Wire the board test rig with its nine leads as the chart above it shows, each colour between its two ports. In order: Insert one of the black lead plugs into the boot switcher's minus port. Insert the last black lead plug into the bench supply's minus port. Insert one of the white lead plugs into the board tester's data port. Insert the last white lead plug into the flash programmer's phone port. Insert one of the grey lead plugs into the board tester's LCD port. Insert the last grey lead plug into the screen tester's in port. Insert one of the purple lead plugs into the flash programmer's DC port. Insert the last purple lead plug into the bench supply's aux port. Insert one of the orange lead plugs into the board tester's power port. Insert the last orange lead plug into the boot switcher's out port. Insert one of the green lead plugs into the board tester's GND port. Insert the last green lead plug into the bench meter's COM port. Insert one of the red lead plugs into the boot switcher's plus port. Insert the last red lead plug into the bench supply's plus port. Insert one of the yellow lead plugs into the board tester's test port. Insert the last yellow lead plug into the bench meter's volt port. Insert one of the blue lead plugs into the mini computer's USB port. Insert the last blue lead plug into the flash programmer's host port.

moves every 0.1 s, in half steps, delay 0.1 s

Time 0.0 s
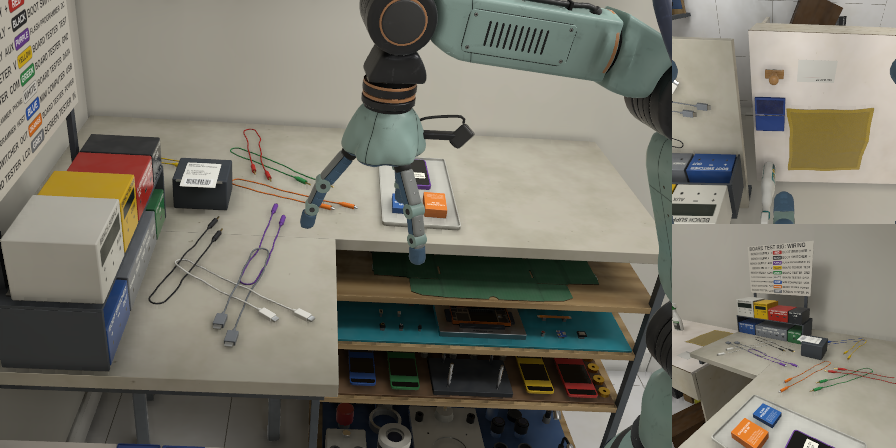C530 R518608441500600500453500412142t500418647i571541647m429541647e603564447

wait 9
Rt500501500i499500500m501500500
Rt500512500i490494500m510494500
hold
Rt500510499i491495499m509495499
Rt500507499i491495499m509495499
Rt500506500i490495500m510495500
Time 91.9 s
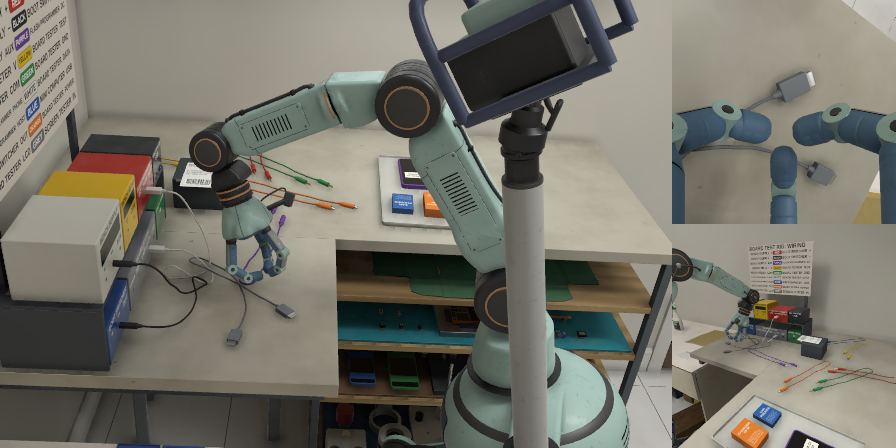C530 R481688525541587473487476404018t500482632i514509632m485508632e532601523

Ri501500500
hold
hold
R513520496502508499500
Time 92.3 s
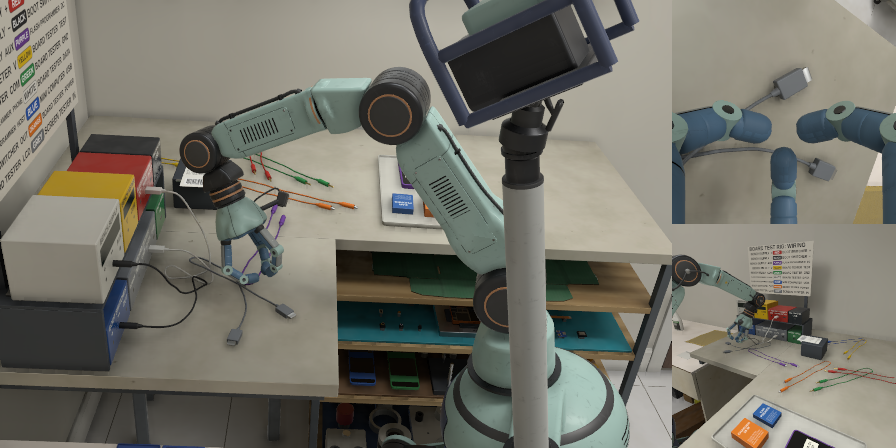C530 R480689525544585470485474405019t500482632i515509633m485509633e531602523

R527538491500516500500
R530544489501518502500
R526544489501516502500
R518538491500510500500
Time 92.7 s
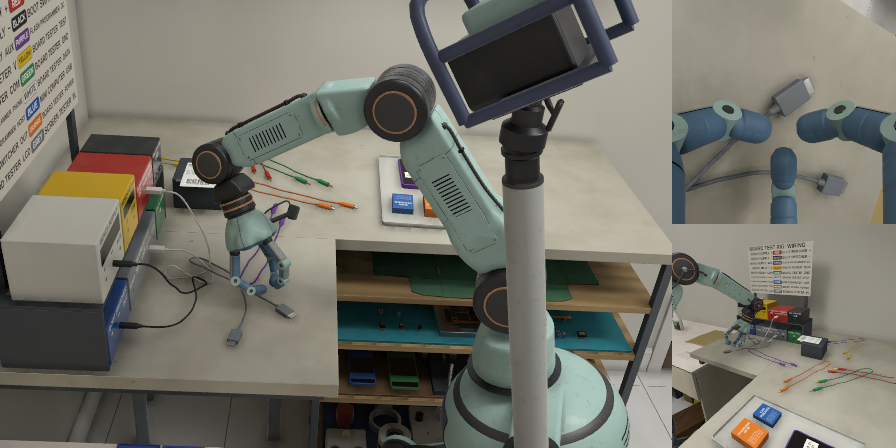C530 R486696523540585466475474407019t500482632i515509633m485509633e533600524

R509530496
R504526498500502500500
R504522498
R501516497
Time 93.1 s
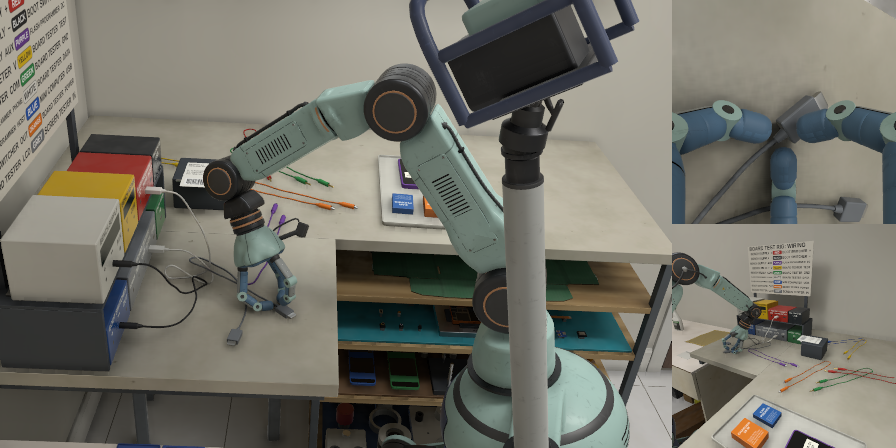C530 R487702522539585464471474408019t500483632i515509633m486509632e533601524

hold
Rt500498502m498499501
R503514496m497499501
Rt500503502i496497500m502496501
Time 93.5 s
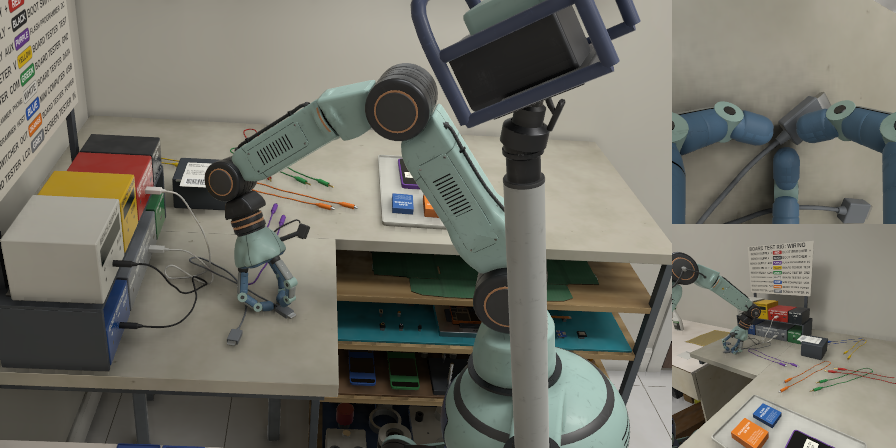C530 R487702522538586465471475407018t500483631i515509633m486510632e533601524

Rt500504502
Rt500504501i495497500
Rt500504501i495498500m503496501
Rt500504501i499500500m503496501
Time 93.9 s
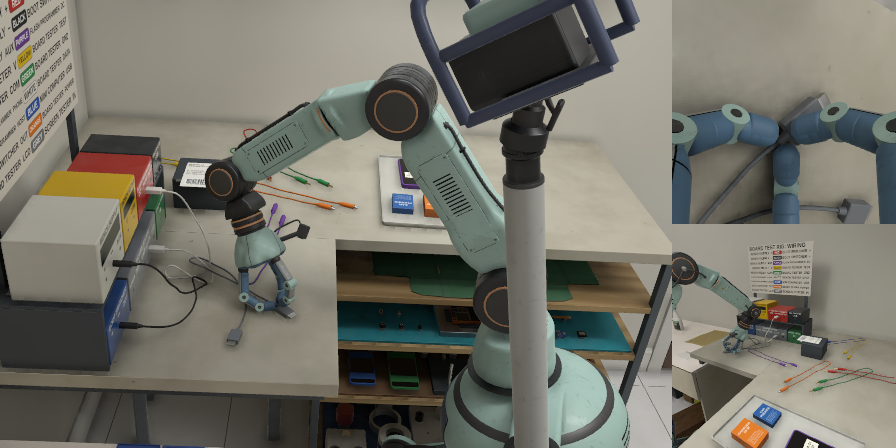C530 R487703522538585465472475407010t500488632i512506633m489508632e533601524

Rt500504500m503496500
Rt500505500i499501500m504496500
Rt500505500
Rt500501499i496499498m501497498
